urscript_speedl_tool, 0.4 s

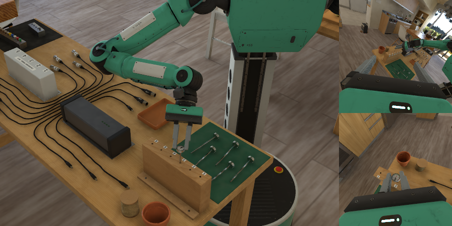R 30 897 959, -12 67 -74, -99 0 17, 24. L 464 700 869, -95 28 10, 3 -24 97, 110. Camera 1109, 0 63 78, 100 0 0

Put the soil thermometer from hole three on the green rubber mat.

speedl(in_tool([0.069, 0.001, -0.060, 0.00, 0.00, 0.00]), a=5) # right
rq_move(255) # right
speedl(in_tool([0.083, 0.022, -0.025, 0.00, 0.00, 0.00]), a=5) # left
rq_move(0) # left
